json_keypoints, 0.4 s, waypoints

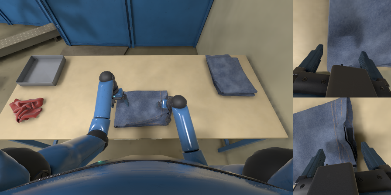R 481 -117 870, 39 15 -91, 0 -99 -16, 91. L 488 172 865, -21 -16 -96, 0 -99 16, 91. Base. Head 0 60. Camera 97 0 1641, 50 0 -87, 0 -100 0
{"right": {"points": [433.8, -134.9, 979.1, 480.7, -62.2, 879.2, 480.9, -171.5, 861.2]}, "left": {"points": [513.6, 190.9, 981.0, 488.5, 117.3, 874.3, 488.1, 226.3, 856.3]}, "base": [0.0, 0.0, 0.000], "head": [0.000, 1.049]}

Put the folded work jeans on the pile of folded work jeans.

{"right": {"points": [440.0, -131.0, 942.2, 487.0, -58.3, 842.4, 487.2, -167.6, 824.3]}, "left": {"points": [532.5, 186.8, 942.9, 487.5, 114.3, 842.1, 487.1, 223.4, 824.4]}, "base": [0.1, 0.0, 0.000], "head": [-0.002, 1.049]}
